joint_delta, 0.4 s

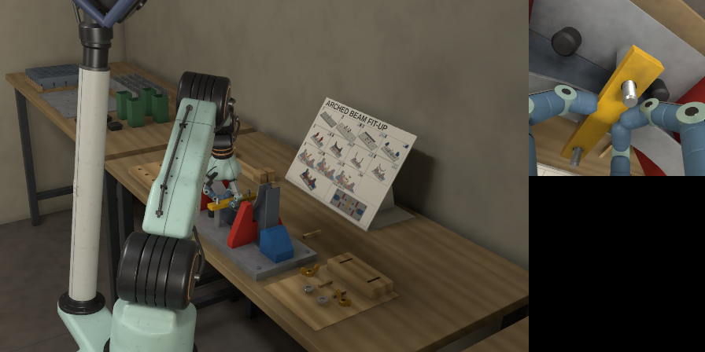R joints -50 45 72 -12 52 -35, 412 490 944, 12 5 -99, -2 100 5, 17, tips 0 -26 133, 5 9 130, -8 9 129. Torso joints 282. Base. Camera -413 -840 1706, 53 75 -40, 82 -57 4

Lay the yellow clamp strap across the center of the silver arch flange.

R500490497504512496501t500498503i502501500m498501500 B500500500
